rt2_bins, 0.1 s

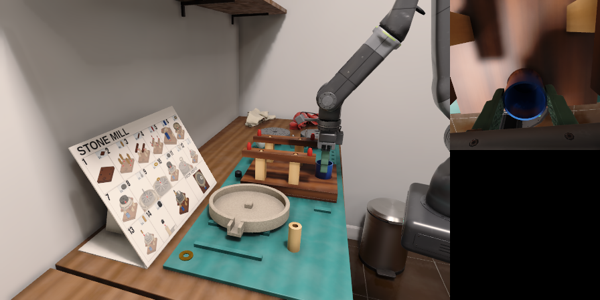R 410 -16 884, 0 0 -100, 24 -97 0, 51. Camera 206 862 1258, 52 -78 -35, -84 -55 -2

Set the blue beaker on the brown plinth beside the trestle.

0 128 128 128 128 128 128 110
